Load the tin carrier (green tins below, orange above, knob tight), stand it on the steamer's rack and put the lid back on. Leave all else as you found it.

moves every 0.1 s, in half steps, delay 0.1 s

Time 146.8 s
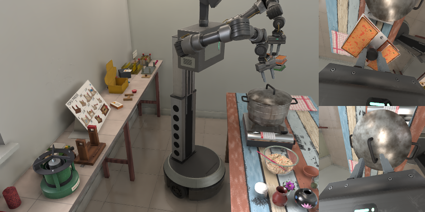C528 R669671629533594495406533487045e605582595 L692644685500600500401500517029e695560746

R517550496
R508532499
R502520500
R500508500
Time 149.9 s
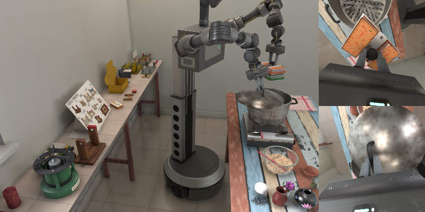C528 R638665587532594489406533504011e564576567 L687658671500600500439500579029e696565728

R431490425500512500500e415506471 L493502491500520500500
R445492443500508500500e432506479 L494498497500512500500
R461494461498506500500
R475494475
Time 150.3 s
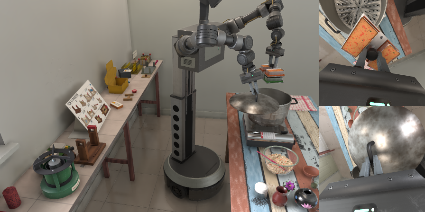C528 R626664573531594487406533511011e550578562 L686660669500600500450500587029e696566726

R487496488 L498490502
hold
hold
hold
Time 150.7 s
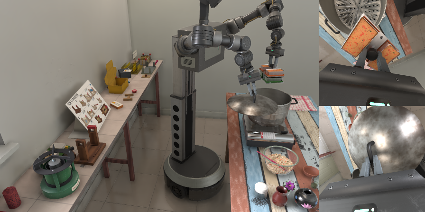C528 R624664571531594486406533512011e548578561 L686660669500600500450500587029e696566726

hold
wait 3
L492492485
L486494466
L475494440
